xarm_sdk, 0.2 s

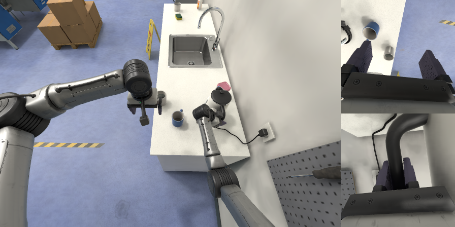R 574 -294 132, 2 -81 -59, 100 7 -6, 23. L 496 102 382, 0 0 -100, 0 100 0, 94. Camera 226 2 823, 50 1 -87, 2 -100 0
right.set_servo_cartesian([574.0, -294.1, 132.5, -173.9, 53.6, 98.8])
right.set_gripper_position(206)
left.set_servo_cartesian([495.6, 102.1, 382.0, 180.0, 0.0, -179.9])
left.set_gripper_position(850)

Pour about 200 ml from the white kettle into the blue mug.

right.set_servo_cartesian([575.6, -294.1, 151.5, -178.1, 53.9, 95.4])
right.set_gripper_position(0)
left.set_servo_cartesian([495.9, 101.8, 382.3, 180.0, 0.0, -179.9])
